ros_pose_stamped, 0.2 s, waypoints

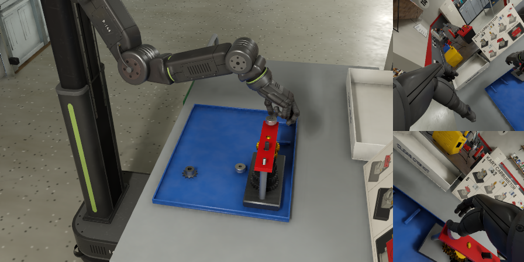R 617 -332 153, 0 1 -100, 100 -3 0, 24, tips 24 28 102, 20 65 105, 5 64 105, -8 34 55, -18 33 50. L 501 -100 486, 0 0 -100, -100 0 0, 81, tips 13 10 103, 18 -89 104, 3 -90 105, -11 -90 102, -24 -88 86. Base. Camera 643 -1303 797, -20 79 -58, 98 22 -4
right_pose: {position: {x: 0.6174, y: -0.3321, z: 0.1525}, orientation: {x: -0.719, y: -0.695, z: -0.004, w: 0.003}}
right_gripper: {position: 0.0242}
right_thumb: {thumb_x: 0.0242, thumb_y: 0.0276, thumb_z: 0.1023}
right_index: {index_x: 0.0204, index_y: 0.0645, index_z: 0.1054}
right_middle: {middle_x: 0.0055, middle_y: 0.0644, middle_z: 0.1052}
right_ring: {ring_x: -0.0084, ring_y: 0.0339, ring_z: 0.0552}
right_little: {little_x: -0.0181, little_y: 0.0325, little_z: 0.0501}
left_pose: {position: {x: 0.5007, y: -0.0998, z: 0.4859}, orientation: {x: 0.707, y: -0.707, z: -0.001, w: 0.001}}
left_gripper: {position: 0.0806}
left_thumb: {thumb_x: 0.0127, thumb_y: 0.0103, thumb_z: 0.1033}
left_index: {index_x: 0.0177, index_y: -0.0890, index_z: 0.1043}
left_middle: {middle_x: 0.0033, middle_y: -0.0895, middle_z: 0.1052}
left_ring: {ring_x: -0.0105, ring_y: -0.0901, ring_z: 0.1021}
left_little: {little_x: -0.0237, little_y: -0.0879, little_z: 0.0857}
base: {forward: 0.0000, left: 0.0000, turn_left: 0.000}

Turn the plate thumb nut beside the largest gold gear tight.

right_pose: {position: {x: 0.6185, y: -0.3430, z: 0.1527}, orientation: {x: -0.719, y: -0.695, z: 0.000, w: 0.000}}
right_gripper: {position: 0.0293}
right_thumb: {thumb_x: 0.0092, thumb_y: 0.0216, thumb_z: 0.1033}
right_index: {index_x: 0.0204, index_y: 0.0644, index_z: 0.1054}
right_ring: {ring_x: -0.0085, ring_y: 0.0333, ring_z: 0.0545}
right_little: {little_x: -0.0179, little_y: 0.0325, little_z: 0.0502}
left_pose: {position: {x: 0.5004, y: -0.1001, z: 0.4859}, orientation: {x: 0.707, y: -0.707, z: -0.001, w: 0.001}}
base: {forward: -0.0002, left: -0.0001, turn_left: 0.000}
